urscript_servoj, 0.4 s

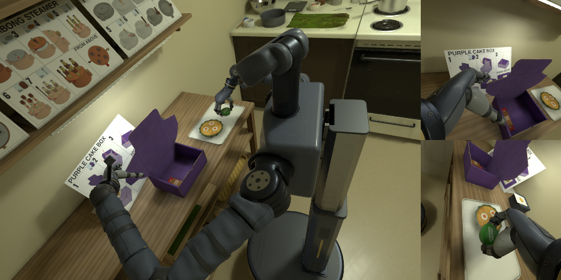R joints -15 58 24 110 86 -75 -40, 412 -413 96, 2 1 -100, 70 71 2, 46, tips 15 15 124, 24 76 126, 7 76 126, -10 42 56, -22 42 51. L joints 72 57 -63 95 104 -48 35, 594 165 281, -13 -73 -67, -98 17 0, 96, tips 15 12 123, 21 -106 124, 4 -106 125, -13 -107 122, -28 -104 102. Torso joints 737. Base. Camera -16 562 950, 36 -62 -70, -93 -31 -20
servoj([-0.2663, 1.0116, 0.4106, 1.9144, 1.5068, -1.3092, -0.7027]) # right
rq_move(133) # right
set_thumb([0.015, 0.015, 0.124]) # right
set_index([0.024, 0.076, 0.126]) # right
set_middle([0.007, 0.076, 0.126]) # right
set_ring([-0.010, 0.042, 0.056]) # right
set_little([-0.022, 0.042, 0.051]) # right
servoj([1.2632, 0.9983, -1.1080, 1.6589, 1.8152, -0.8421, 0.6101]) # left
rq_move(0) # left
set_thumb([0.015, 0.012, 0.123]) # left
set_index([0.021, -0.106, 0.124]) # left
set_middle([0.004, -0.106, 0.125]) # left
set_ring([-0.013, -0.107, 0.122]) # left
set_little([-0.028, -0.104, 0.102]) # left
set_torso([0.737])
set_base([0.000, 0.000, 0.0000])

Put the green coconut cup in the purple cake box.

servoj([0.0121, 1.0001, 0.0323, 2.1696, 1.1356, -1.2481, -0.0451]) # right
rq_move(173) # right
set_thumb([0.016, 0.026, 0.123]) # right
set_index([0.023, 0.071, 0.125]) # right
set_middle([0.007, 0.069, 0.124]) # right
set_ring([-0.011, 0.042, 0.057]) # right
set_little([-0.021, 0.041, 0.051]) # right
set_base([0.000, 0.000, 0.0004])
